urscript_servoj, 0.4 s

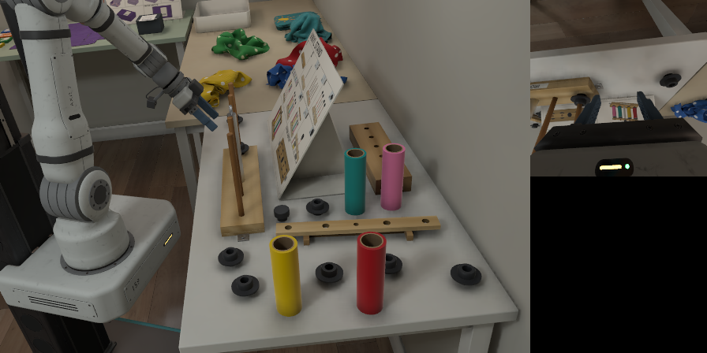R joints -88 5 130 -53 43 108, 199 407 81, 56 20 -81, -33 94 0, 66. Torso joints 332. Camera 734 -673 623, -30 80 -53, 95 29 -9
servoj([-1.5321, 0.0953, 2.2645, -0.9282, 0.7592, 1.8820])
rq_move(102)
set_torso([0.332])

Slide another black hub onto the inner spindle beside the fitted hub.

servoj([-1.5566, 0.3611, 1.9391, -0.8719, 0.8146, 1.8413])
